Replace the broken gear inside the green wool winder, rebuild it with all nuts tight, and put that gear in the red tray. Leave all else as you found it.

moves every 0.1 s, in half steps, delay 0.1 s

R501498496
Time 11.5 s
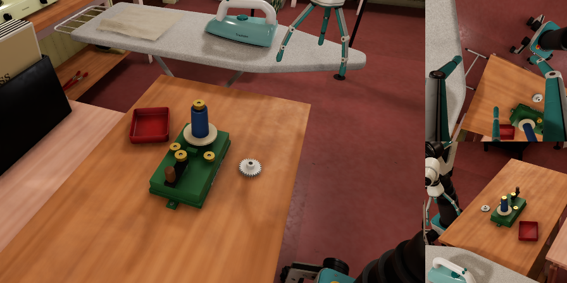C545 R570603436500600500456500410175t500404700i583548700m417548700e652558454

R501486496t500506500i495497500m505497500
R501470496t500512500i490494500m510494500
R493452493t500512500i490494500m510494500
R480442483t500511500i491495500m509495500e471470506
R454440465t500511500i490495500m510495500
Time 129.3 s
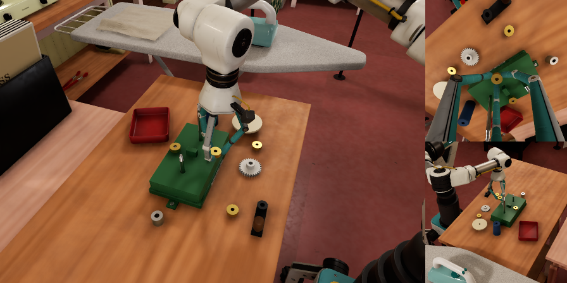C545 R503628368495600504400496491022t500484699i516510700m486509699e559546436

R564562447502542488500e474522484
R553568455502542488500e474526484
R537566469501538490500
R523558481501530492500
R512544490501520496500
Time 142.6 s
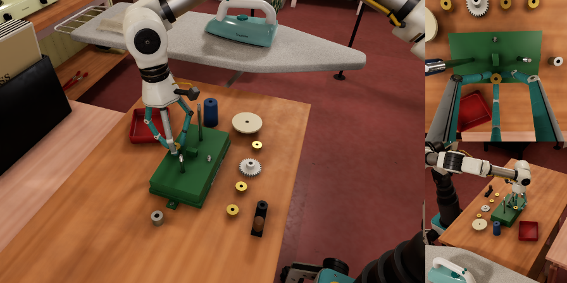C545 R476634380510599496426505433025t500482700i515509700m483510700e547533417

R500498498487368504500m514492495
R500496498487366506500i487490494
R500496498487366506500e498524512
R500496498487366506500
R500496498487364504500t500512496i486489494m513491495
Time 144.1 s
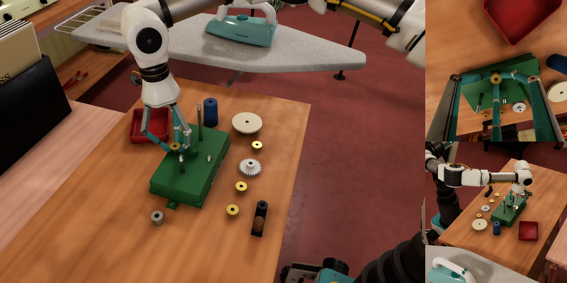C545 R476634380510599497587493548021t500483699i514509699m485509700e547548424

R501496496487366504500e498518502
R503496496485366504500t500511497i489488495m513491494
R503496496487364504500t500513496i487487494m516490493
R503496496487364504500t500511497i490488495m514491494
R503496496487364504500t500513496i487487494m515490493
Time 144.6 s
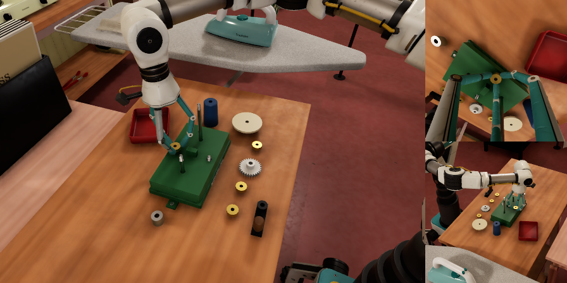C545 R476634380510599497509503600021t500483699i514509699m485509699e547552425

R503496496485364504500t500515495i485486493m517489492e498514502
R503496496485364504500t500517494i483485492m519488491
R503496496487366504500m518487492
R503496496487366504500i483485493
R503496496487368504500
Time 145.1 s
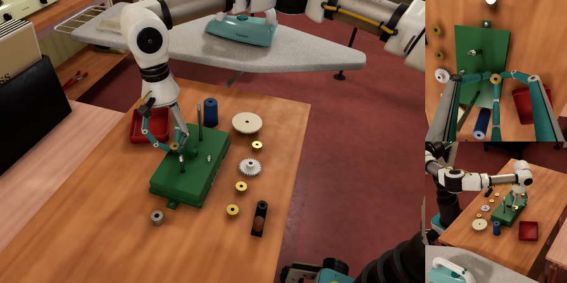C545 R476634380509599496422510561021t500483699i514508698m485509699e547554426

R502496498490384503500
R502496498492406503500
R502496498494440501500
hold
hold
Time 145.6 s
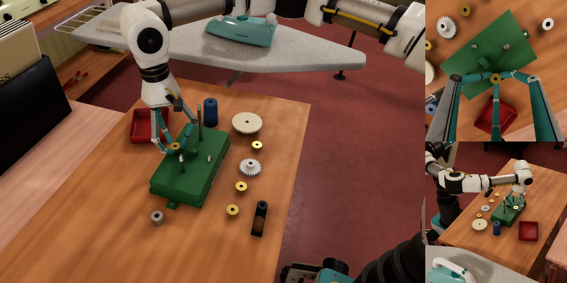C545 R476634380509599497401509487021t500483699i514508699m485508699e547557426

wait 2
R502494498t500513496i487488495m513490495
R502492498502502500500t500504499i496496499m504497499
R500484498502510500500t500499500i501500500m499500500
R498480500504526499500t500499500i501500500m499500500e497486493
R496480499507562497500t500498499i501501499m498500499e499484494
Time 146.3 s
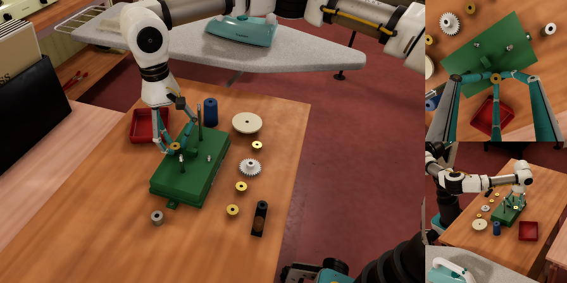C545 R476634380510599497402509485023t500482700i515509700m485509699e547557426

R498488498511598495500t500498500i501501500m498501500e499486494
R498496498513624496500t500496500i504503500m496502500e499490496
R500498498513636496500i504502500m497502501
R500498498513638496500t500497500m497502501
R500498498513640496500
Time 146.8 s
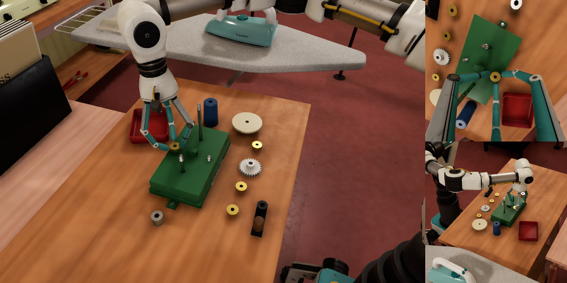C545 R475631380510599497414510550032t500477699i519511699m481511699e547553425

R501498496515638496500
R503498496515640494500e499484494
R503498496515638494500i501500500
R502496498513640496500
R500496498513638496500
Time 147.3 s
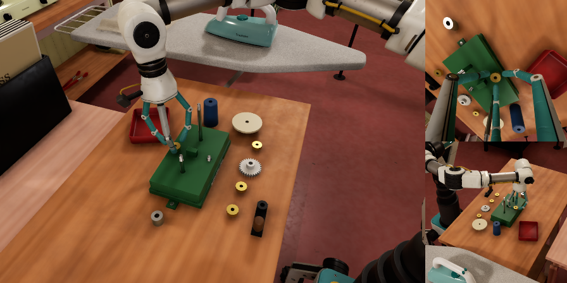C545 R475632380510599497498504600035t500476699i520512699m480512700e547550424

R500498498515640496500
R500498498515640494500e497484492
R501498496515640494500
R500498498515638496500
R502498498513638496500
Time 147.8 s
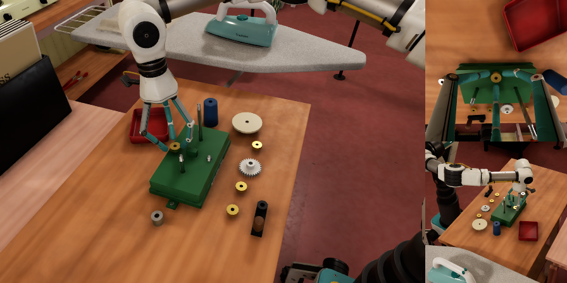C545 R475631380510599496584493555035t500476699i521512699m480512700e547547423

R502498498513638496500
R502496498513640496500e499482494
R500498498515640494500
R501498496515640494500
R501498496515640494500
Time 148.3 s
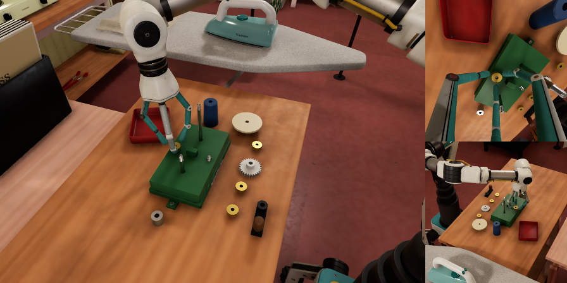C545 R475631381510599496590490457035t500476699i521512699m480512700e548543422

R503498496513638496500e501476490
R502498498513638496500
R500496498513638496500
R500498498513640494500
R500498498513640494500
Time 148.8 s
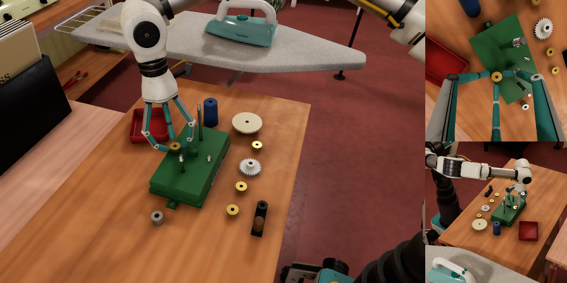C545 R475632380509599496511495401035t500476699i521512699m480512700e548537420

R502498498515640494500
R503498496515634494500e497476481
R503500496511608495500
R503506496508574497500
R505510497504542499500
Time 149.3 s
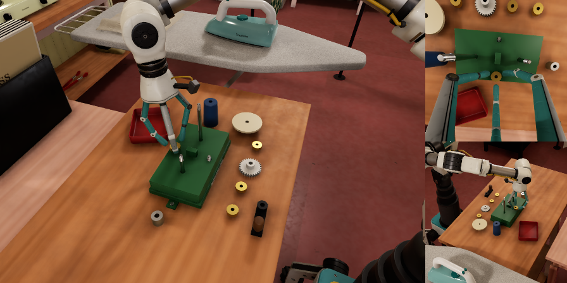C545 R475632380510599497424505435035t500476699i521512699m480512700e547532416

R507514495502520500500
R505510497
R502506498500502500500
hold
hold
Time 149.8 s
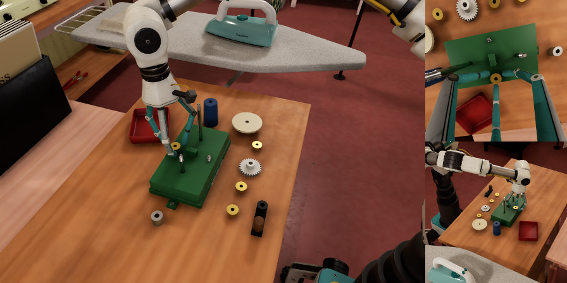C545 R476634380510599496413507451035t500476699i521512699m480512700e547532416

hold
Rt500502500i498499500m503498500
R503498496500498500500t500508500i493496500m504497500
R503498496500488502500t500510500i491495500m505497500
R503498496498472502500t500505500i496498500m505498500
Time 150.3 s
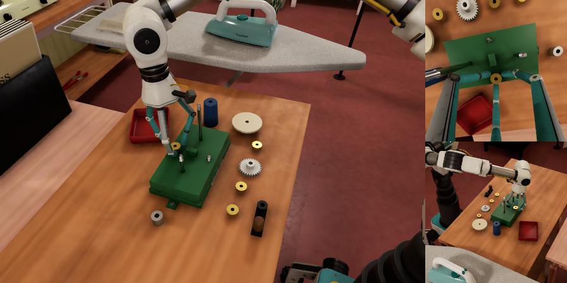C545 R476634380510599496413507451026t500481699i517509699m483510700e547532416

R500496498493436503500t500499500i501501500m501500500
R498498498490400503500t500507498i493495497m508495497
R498498498487376504500t500512496i486491495m515492495
R501498496487366506500i487492495m513494495
R503496496487364506500t500512496i486491495m515495495e502524514
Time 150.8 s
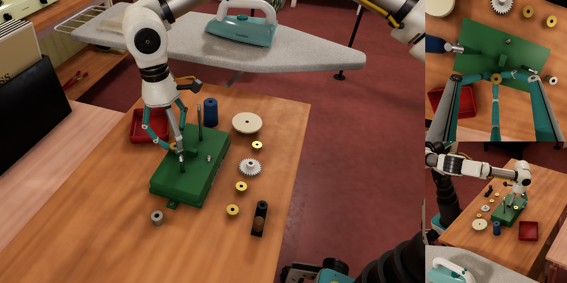C545 R476634380510599496456501410022t500483699i515509699m484507699e547536418

R503496496487362506500t500513496i485490494m516494494
R501496496487362504500t500514495i483488493m518493493
R501496496487362504500t500515495i481486492m521492492
R503496496487362504500t500516495i480485492m522492492
R503496496487362506500i480485491
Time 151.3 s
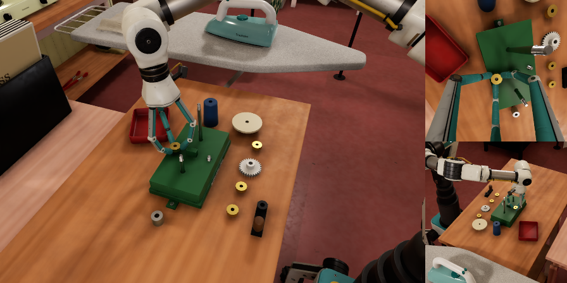C545 R476634380510599496552492415021t500484699i514510699m485507699e547541421

R503496496485364506500t500513496i483487493m519494493
R503496496485364504500t500514495i481485491m521493492e499524508
R503496496487362504500t500515495i480485491m522492491
R503496496487362504500
R502496498487362504500i481485491
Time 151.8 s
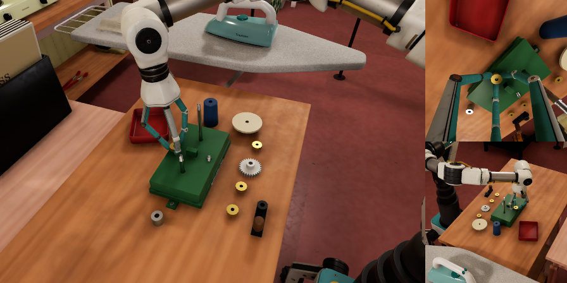C545 R476634380510599497600490498021t500484698i514509699m485508699e547545423

R502496498485362504500t500512496i484487493m519494493
R502496498485362504500t500514496i482486492m521493492e501520506
R502496498485362504500t500515495i481485492m523493491
R502496498485364504500t500510497i487488495m517496494
R502496498487364504500t500512496i485488494m519495493
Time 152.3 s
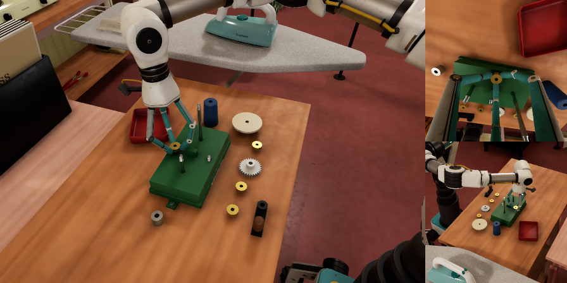C545 R476634380510599497555497584021t500484699i514509699m485508699e547549424

R500498498485364504500t500510497i487489495m516496494
R500498498485362506500e498514502
R500496498485362504500t500511497
R500496498487362506500
R500498498487362504500t500513496i485489494m518495493
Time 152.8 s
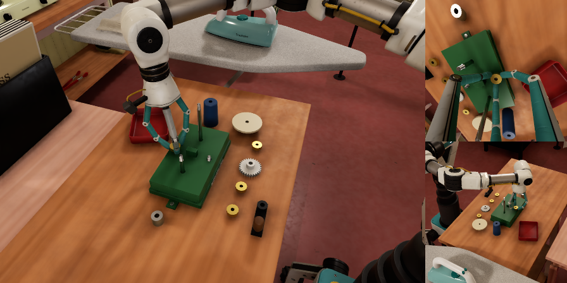C545 R476634380510599496459507591022t500483699i515508699m485508699e547552425

R500498498487362504500t500512496i487490495m516496494
R500496498487362504500t500514496i484489495m518495494
R501496496487366504500t500515495i482488493m519494493
R501496496488382502500t500517494i479487492m521493492
R501496496490404503500
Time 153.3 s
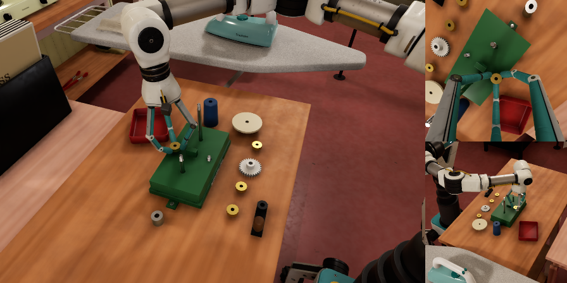C545 R476634380509600497402510515021t500483699i516508699m486508699e547556426

R501496496494440501500e498502498
R501496496498470502500
hold
Rt500515495i481489493m518494494
Rt500516495i479488492m520493493
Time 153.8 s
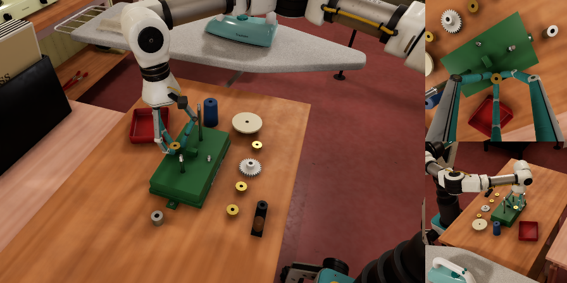C545 R476634380509600496402508480021t500483699i516508699m486508698e547556426

Ri479487492
Rt500508498i489493497m510496497
R501494496t500500499i500499500m501500500
R501488496500506498500t500499500i501500500m499501500
R496482497502516498500t500499500i501501500m499501500
R496480497504544499500t500499500i502501500m499501500
R496486499508582497500t500498500i502502500m498501500
R500494500513616496500t500496500i503502500m497502500
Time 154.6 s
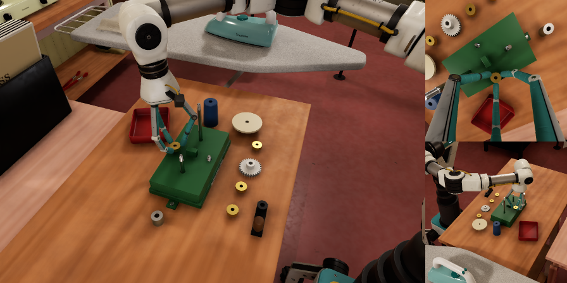C545 R475632380510599496401509489026t500480699i517509699m484509699e547555425

R500498500513634494500m497502500
R501498496515638496500m498502500e502486498
R503498496515640496500i501501500m498501500
R503498496515640496500
R500496498513640496500
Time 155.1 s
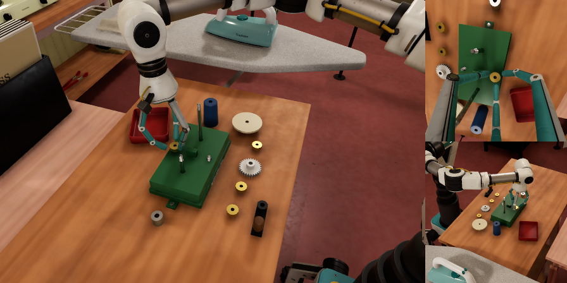C545 R475631380510599497431509572034t500477700i520511699m480512699e547553425

R500498498513640496500
R500498498513640494500e501488496
R502498498515642494500
R502496498515642494500
R502498498515640496500
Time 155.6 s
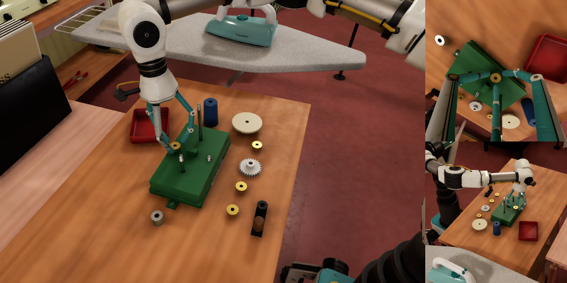C545 R475631380510599496526501597035t500477700i521512699m479512699e547550424

R500498498515640496500e503484496
R500498498515640496500
R501496496513640496500
R503498496513640494500
R502498498513642494500e499480492
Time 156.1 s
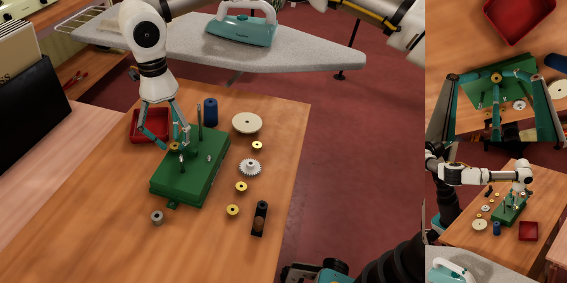C545 R475631380510599496596492527035t500477700i521512699m479512699e547546423

R500498498515642494500
R500498498515640494500
R501496496515640496500
R503498496515640496500
R503496496515640496500
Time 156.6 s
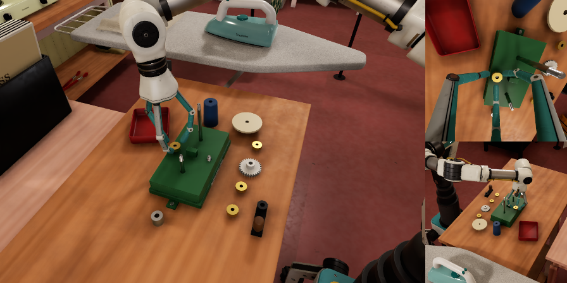C545 R475631381510599496572490432035t500477700i521512699m479512699e547541421

R500498498513640494500
R500500498511624495500e496482487
R502504498508594497500
R505508497506558499500
R507514495504530499500
